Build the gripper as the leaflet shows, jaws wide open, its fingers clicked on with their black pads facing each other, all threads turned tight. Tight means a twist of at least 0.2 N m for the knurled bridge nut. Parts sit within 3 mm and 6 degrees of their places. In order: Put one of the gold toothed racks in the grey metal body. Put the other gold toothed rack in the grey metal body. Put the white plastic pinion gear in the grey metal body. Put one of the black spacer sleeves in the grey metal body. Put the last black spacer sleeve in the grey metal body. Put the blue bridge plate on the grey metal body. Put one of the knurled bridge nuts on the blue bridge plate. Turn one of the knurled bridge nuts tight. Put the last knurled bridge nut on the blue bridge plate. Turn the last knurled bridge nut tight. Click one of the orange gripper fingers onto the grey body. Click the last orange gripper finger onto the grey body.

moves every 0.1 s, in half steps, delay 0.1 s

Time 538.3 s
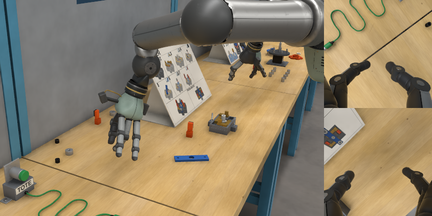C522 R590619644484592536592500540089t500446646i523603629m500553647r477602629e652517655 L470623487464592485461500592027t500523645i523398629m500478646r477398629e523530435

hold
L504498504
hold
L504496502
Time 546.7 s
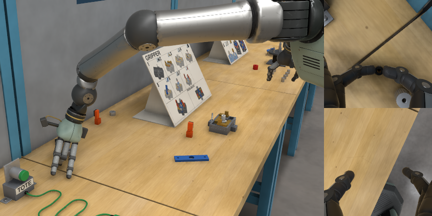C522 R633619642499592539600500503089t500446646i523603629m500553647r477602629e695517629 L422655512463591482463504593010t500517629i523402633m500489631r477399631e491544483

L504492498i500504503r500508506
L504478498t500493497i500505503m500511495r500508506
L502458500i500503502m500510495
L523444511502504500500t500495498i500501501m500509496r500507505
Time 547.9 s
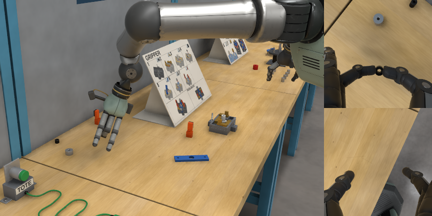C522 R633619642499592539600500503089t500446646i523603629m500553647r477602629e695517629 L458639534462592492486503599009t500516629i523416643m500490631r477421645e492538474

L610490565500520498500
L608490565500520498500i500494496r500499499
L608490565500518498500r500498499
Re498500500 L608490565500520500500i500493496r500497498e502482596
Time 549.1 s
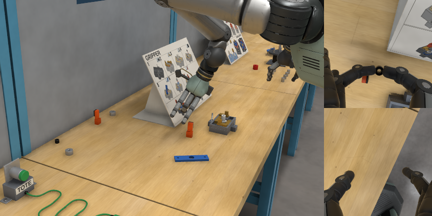C522 R633619643499592539600500503089t500446646i523603629m500553647r477602629e695517629 L528633576461592509529503596009t500516629i523409639m500489631r477418643e505524537

L606492563502520500500e598474596
L591504554502516502500e587490578
L569518542500512502500
L543530525500508500500
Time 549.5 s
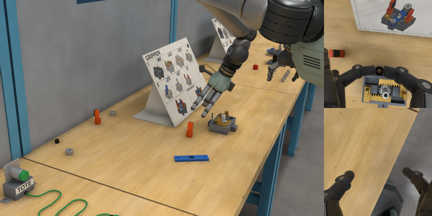C522 R633619643499592539600500503089t500446646i523603629m500553647r477602629e695517629 L551634590462591514542504591009t500516629i523409639m500489631r477418643e528520560

L517532509
L500522498
L498510496
hold
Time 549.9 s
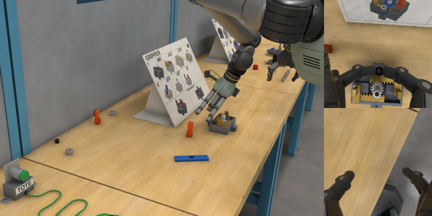C522 R633619643499592539600500503089t500446646i523603629m500553647r477602629e695517629 L553639591462591515544503590009t500516629i523409639m500489631r477418643e530524562

hold
hold
hold
L496498496
hold
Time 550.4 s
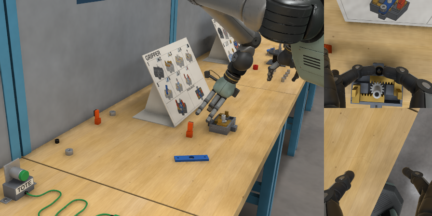C522 R633619643499592539600500503089t500446646i523603629m500553647r477602629e695517629 L553639591462591515544503590009t500516629i523409639m500489631r477418643e530524562

L496500496
hold
hold
L502498498
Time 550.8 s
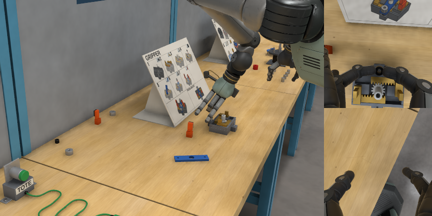C522 R633619643499592539600500503089t500446646i523603629m500553647r477602629e695517629 L553639591462591515544503590009t500516629i523409639m500489631r477418643e529524562

L508498497
L512500493502502502500
L510502495
L504504496
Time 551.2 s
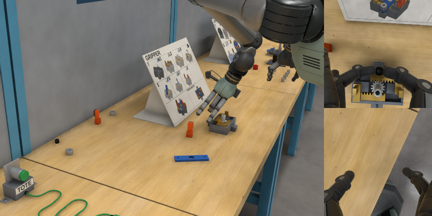C522 R633619643499592539600500503089t500446646i523603629m500553647r477602629e695517629 L555639591461591516544503590009t500516629i523409639m500489631r477418643e531525563

L500506498
L498508496
L498508496
L500510498
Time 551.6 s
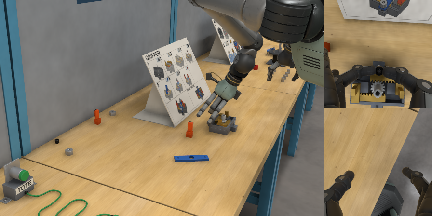C522 R633619643499592539600500503089t500446646i523603629m500553647r477602629e695517629 L555641590461591516544503590009t500516629i523409639m500489631r477418643e531526563

L500512498
L500512498
L500514498
L500514498
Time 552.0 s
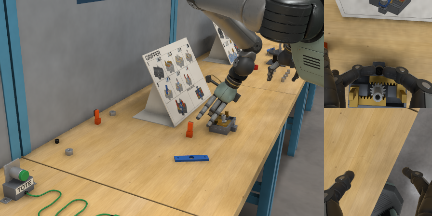C522 R633619643499592539600500503089t500446646i523603629m500553647r477602629e695517629 L555644591461591516544503590009t500516629i523409639m500489631r477418643e531528563

L500514498
L500514498
L500514498
L500514498
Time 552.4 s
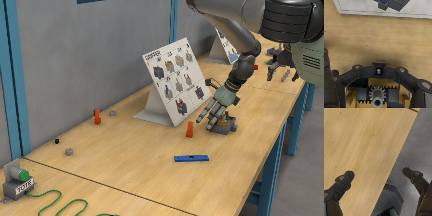C522 R633619643499592539600500503089t500446646i523603629m500553647r477602629e695517629 L554647591462591516544503590009t500516629i523409639m500489631r477418643e532531564

hold
L500502498
Lt500497498i500501500m500506497
Lt500496498i500502501m500507496r500502501
Lt500497498m500506497
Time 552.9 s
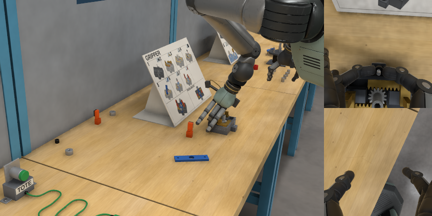C522 R633619643499592539600500503089t500446646i523603629m500553647r477602629e695517629 L554649591462591516544503590009t500516628i523410639m500489631r477418643e532532564

Lt500499500i500499500m500502499r500501500
L500498496t500501500m500499500r500499499
hold
Lt500501500m500499500
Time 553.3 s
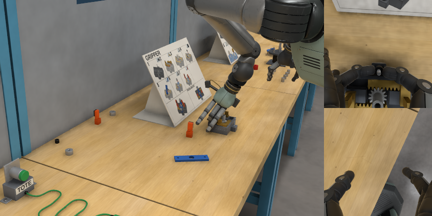C522 R633619643499592539600500503089t500446646i523603629m500553647r477602629e695517629 L554648591462591516544503590011t500517629i523410639m500488631r477419643e532532564

Lt500502500r500499500
Lt500504500m500497499
Lt500508500i500496497m500491499r500493497
L502498498t500510501i500494495r500488493
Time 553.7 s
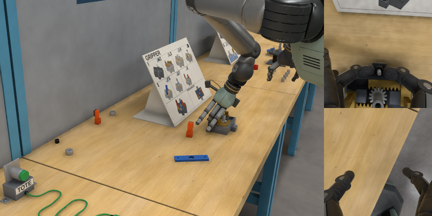C522 R633619643499592539600500503089t500446646i523603629m500553647r477602629e695517629 L554648590462591516544503590017t500520628i523409639m500484630r477416642e532532564

L502490498t500509501i500491492m500494500r500487491
L500478498t500507501i500492493m500498500r500488491
L500462498t500503500i500493494r500491493
L500446496t500497500
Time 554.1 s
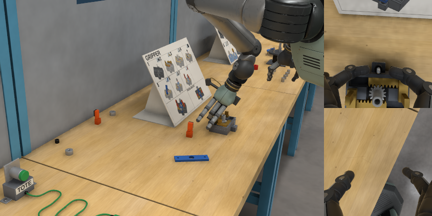C522 R633619643499592539600500503089t500446646i523603629m500553647r477602629e695517629 L555645591462591516544503590031t500528629i523401632m500479630r477403633e532531564

L500426498t500495500i500497498r500496497e493442488
L498408498e501412484
L498388498e506392474
L490380493e505382460
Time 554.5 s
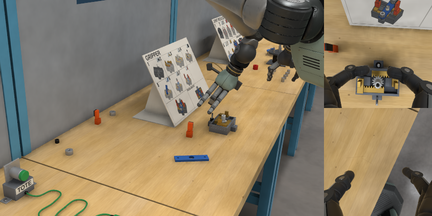C522 R633619643499592539600500503089t500446646i523603629m500553647r477602629e695517629 L554628591462591517545503589027t500524629i523397629m500479630r477398629e531517561

L453404479498496502500e484402443
L414438469e452438429
L388478461500496504500e421484423
L377506454500496504500e415520424
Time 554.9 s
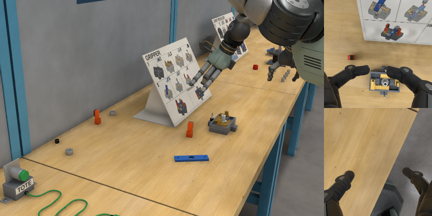C522 R634619643499592539600500503089t500446646i523603629m500553647r477602629e695517629 L542610586460590516543504590026t500523629i523397629m500479630r477397629e527497549

L377520452500496506500
L377518452500496506500
L379518454500498506500e424542405
L381518454500498506500e426552395
